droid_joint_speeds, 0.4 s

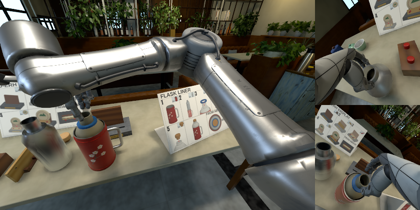R joints 110 25 -71 112 77 -98 109, 524 149 279, 0 0 -100, 100 0 0, 52, tips 13 17 134, 26 86 135, 7 86 135, -11 43 71. L joints 101 113 -130 109 58 -37 68, 503 693 75, 0 0 -100, -84 -55 0, 47, tips 13 -19 134, 27 -83 135, 7 -81 136, -11 -47 60. Torso joints 622. Base. Camera 140 -19 521, 81 -21 -55, -25 -97 0

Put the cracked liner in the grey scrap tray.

[-0.08, -0.02, -0.07, 0.06, -0.10, 0.03, 0.07, 0.51, 0.002, -0.019, 0.002, 0.000, 0.004, 0.004, 0.000, 0.004, 0.004, 0.000, 0.002, 0.001, 0.00, 0.00, 0.00, 0.00, 0.00, 0.00, 0.00, 0.69, 0.000, 0.000, 0.000, 0.000, 0.000, 0.000, 0.000, 0.000, 0.000, 0.000, 0.000, 0.000, 0.000, 0.000, 0.000, 0.000]
